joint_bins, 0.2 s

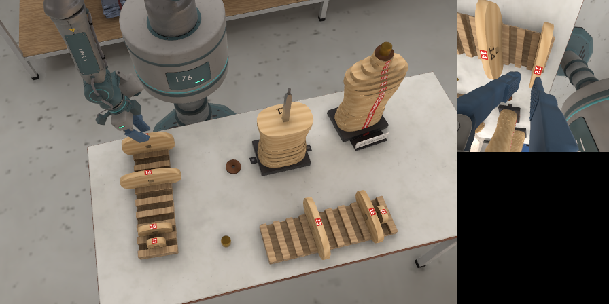R joints 45 40 136 -132 -19 11, 301 -187 162, 6 27 -96, -98 22 0, 23. Torso joints 262. Base. Camera 1059 -86 1283, -47 10 -88, 29 96 -5

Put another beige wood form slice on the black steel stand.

136 131 126 114 130 123 67 128 128 128 128
